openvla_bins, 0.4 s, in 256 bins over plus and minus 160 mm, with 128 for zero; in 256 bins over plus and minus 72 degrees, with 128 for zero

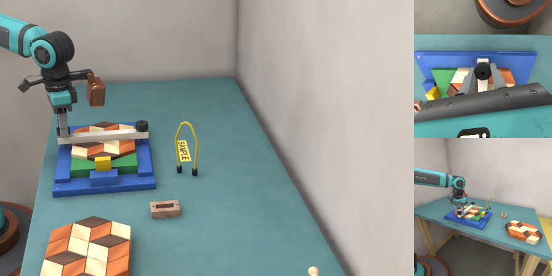R -390 -22 1554, 0 90 44, -38 -41 83, 33. Base. Camera 757, 0 -90 -44

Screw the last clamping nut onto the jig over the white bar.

128 125 127 128 128 128 112 128 128 128
